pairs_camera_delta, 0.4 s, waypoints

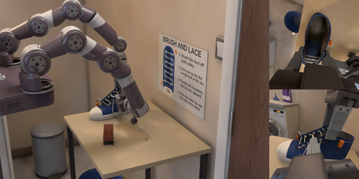R -82 40 1848, -47 -20 86, 80 -49 33, 0. L -69 -7 1899, 1 94 35, 51 29 -81, 57. Base. Camera 782, -1 -94 -35

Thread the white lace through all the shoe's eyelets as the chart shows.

R: position x=+11 y=+8 z=-51 rotation rx=-11.0 ry=+6.8 rz=-4.8 | L: position x=+0 y=+0 z=+0 rotation rx=+0.1 ry=-0.1 rz=+0.0 grip=-10 | base forward=+0 left=+0 turn_left=+0.0
